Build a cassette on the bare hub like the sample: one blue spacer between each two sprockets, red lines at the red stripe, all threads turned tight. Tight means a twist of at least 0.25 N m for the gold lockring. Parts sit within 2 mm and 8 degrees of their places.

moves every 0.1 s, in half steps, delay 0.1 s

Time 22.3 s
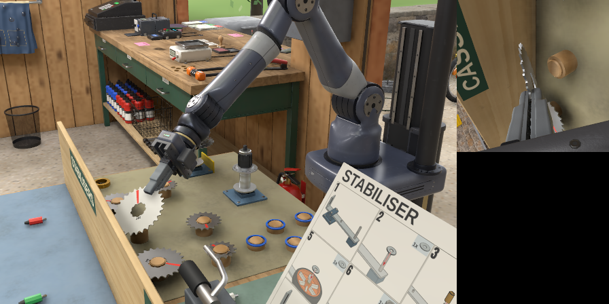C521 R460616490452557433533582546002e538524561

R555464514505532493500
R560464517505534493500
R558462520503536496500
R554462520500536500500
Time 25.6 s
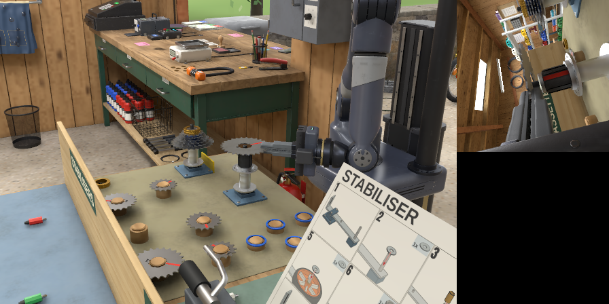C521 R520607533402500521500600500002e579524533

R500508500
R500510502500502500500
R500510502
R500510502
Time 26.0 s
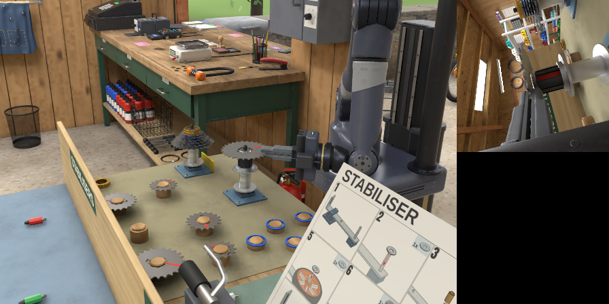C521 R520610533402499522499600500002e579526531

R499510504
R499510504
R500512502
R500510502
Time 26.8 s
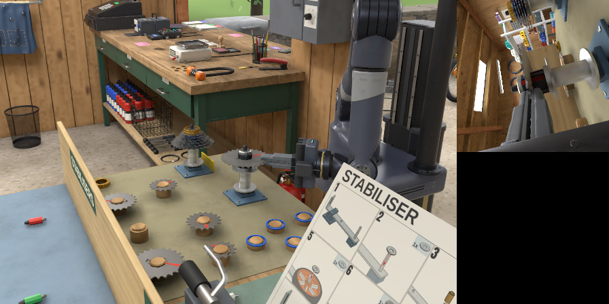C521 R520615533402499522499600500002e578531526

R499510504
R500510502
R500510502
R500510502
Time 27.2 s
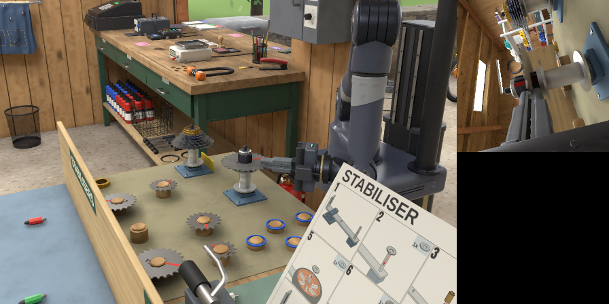C521 R520618533402499522499600500002e578533524

R500510502
R500508502
hold
hold
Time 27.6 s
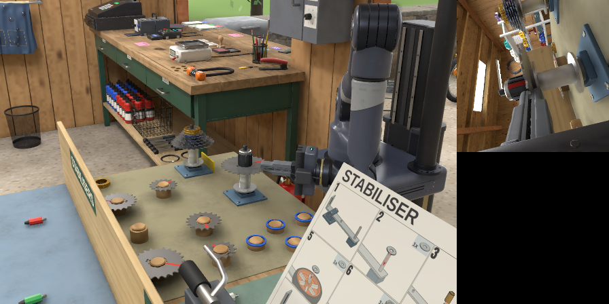C521 R520620533402499522499600500002e578536522

R500500502500500500514
hold
hold
hold
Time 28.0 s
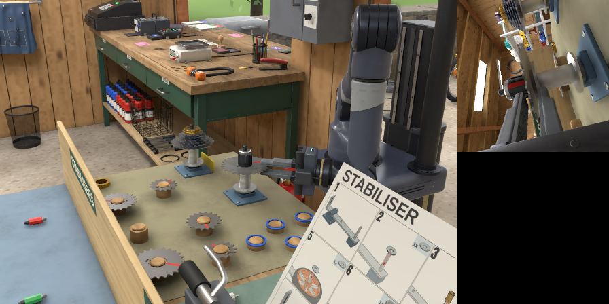C521 R520620533402499522499600500016e578536521

R502500502
R512500500
R525498497
R541490494
R550480491498500500539
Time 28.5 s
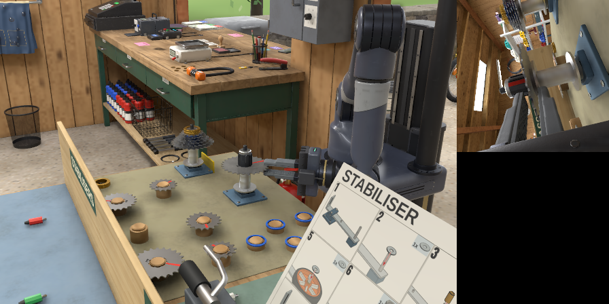C521 R523620532402499522499600500016e580536521

R537462493
R518446499500500500500
R506450503
R502464502
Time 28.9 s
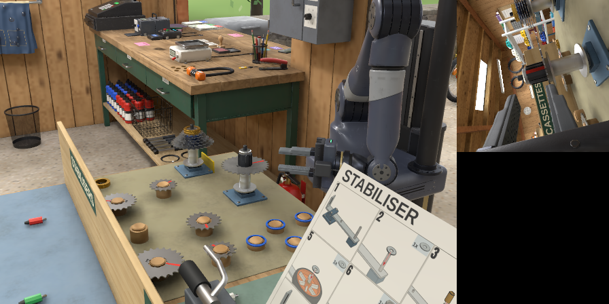C521 R531612531402499522499600500038e588529527

R500482500
R500492500
R500498502
hold
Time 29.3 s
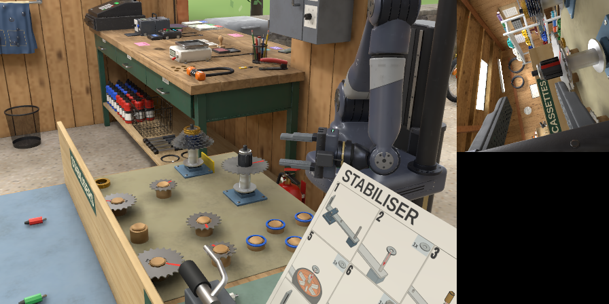C521 R531607530402499522499600500055e589524532

hold
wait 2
R498500502
hold
hold
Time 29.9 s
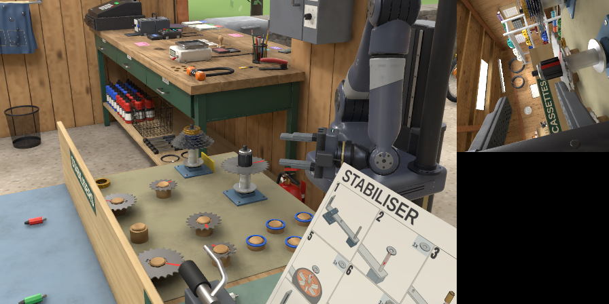C521 R531607531402499522499600500055e589525532

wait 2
R497500495498496498500
R492504483497492494500
R488510470495486491500
R484514453494480487500
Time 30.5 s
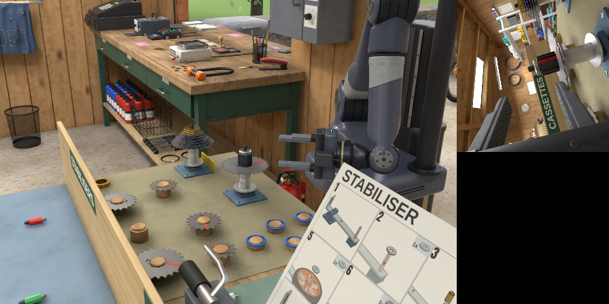C521 R530608528402502518502600498055e588524533

R485516437492472483500
R486514425493466481500
R492512410493460479500
R500508397495452477500
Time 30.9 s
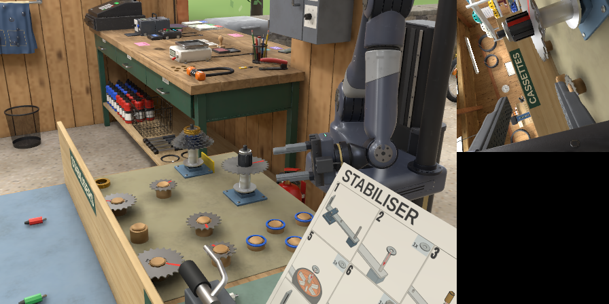C521 R527611513401515495515599495055e586521536

R509502390497446477500
R520496386501440480500
R534490388504438482500
R547482394510432485500
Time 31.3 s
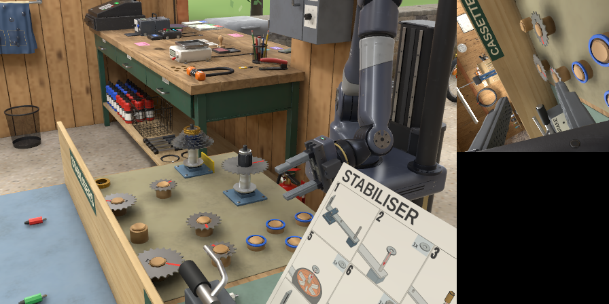C521 R530612489414529458530595505055e584516544

R557478409515430492500
R563478428523430497500
R564480446528430504500
R561486468533432511500
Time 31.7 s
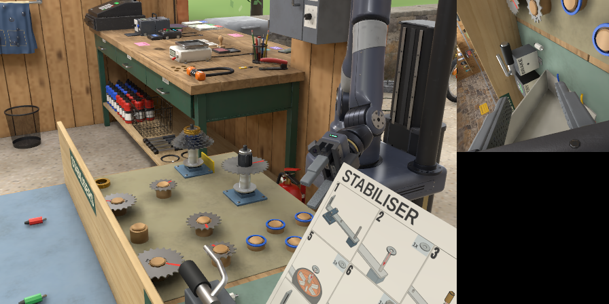C521 R542607470446541427525591533055e582511554

R550494487536438515500
R534498505542442520500
R515504522545448524500
R497506536544456528500
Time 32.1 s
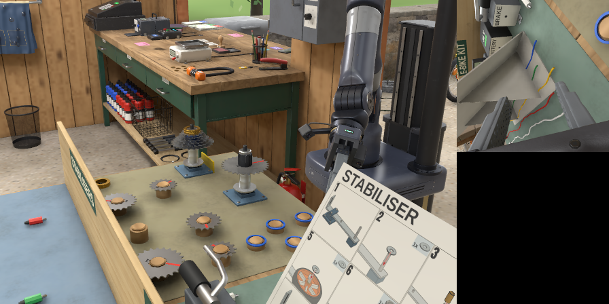C521 R551606468474559423492578562055e581507564

R479504546546462531500
R465500552546470533500
R451496560544476532500
R445492561540484532500
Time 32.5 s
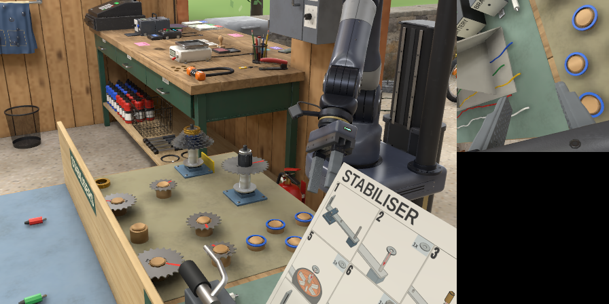C521 R546607478475576440458547578055e582506571

R443486559538488530500
R444482553533492527500
R449480547527496524500
R458482541521498521500
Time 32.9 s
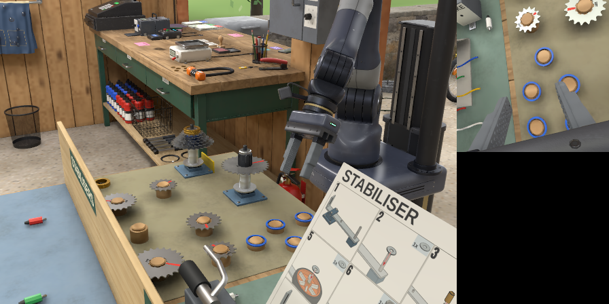C521 R535605488464583457446518582055e582505576

R467484532516498514500
R479488521511500510500
R488494510505500505500
R497498504
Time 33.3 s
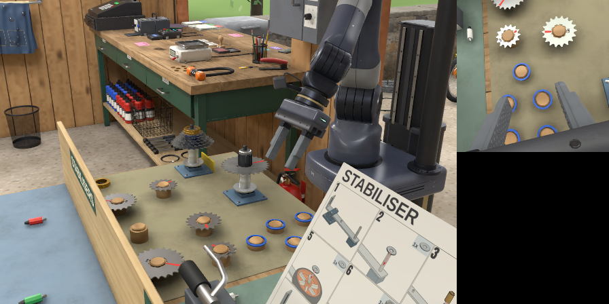C521 R528601495454583468443501582055e583504578

hold
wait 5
R502504500
R502514502e500514498
R500526502e500530500
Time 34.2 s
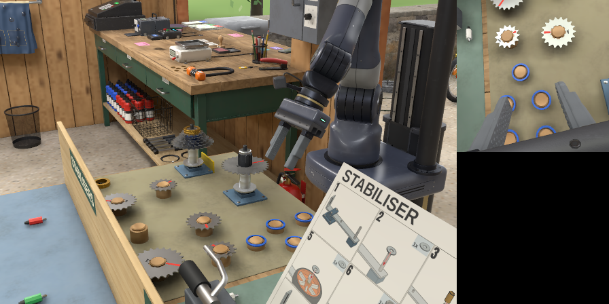C521 R528602495454583468443500582055e583504577

R498540502e500540498
R500550502e497542494
R500546502e499542496
R500540500e500542498
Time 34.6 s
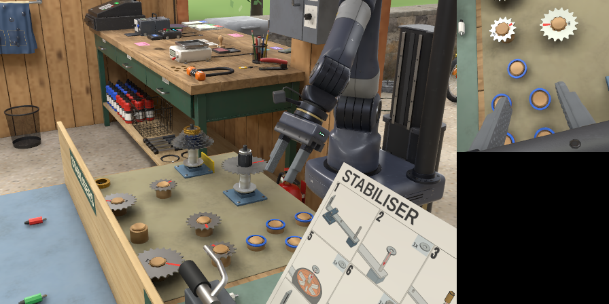C521 R528610496454583468443500582055e582512577

R500538502e500542500
R500540502e500542500
R500538502e500542500
R500540502e500542500
